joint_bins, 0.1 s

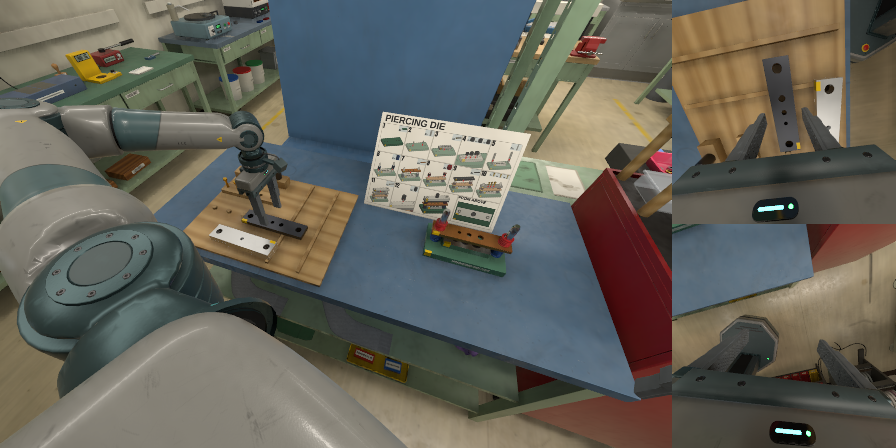R joints 68 54 -50 133 -84 115 -104, 439 -282 233, 0 0 -100, 0 -100 0, 128. L joints 87 95 -102 119 -96 76 -45, 379 559 84, 1 -3 -100, -93 -36 0, 66. Torso joints 735. Base. Head 42 48. Camera 112 54 638, 49 44 -75, 67 -74 0

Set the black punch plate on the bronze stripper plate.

128 128 128 128 128 128 128 255 127 128 127 128 127 127 128 131 128 128 128 128 128 128
